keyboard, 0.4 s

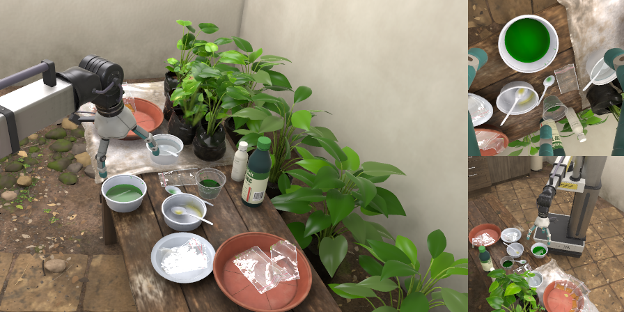R -178 704 927, 14 96 25, 47 -29 83, 139, tips 0 -78 146, 67 39 147, -67 39 146. Camera 1551, 8 59 80, 99 -14 0

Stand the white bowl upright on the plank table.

esc
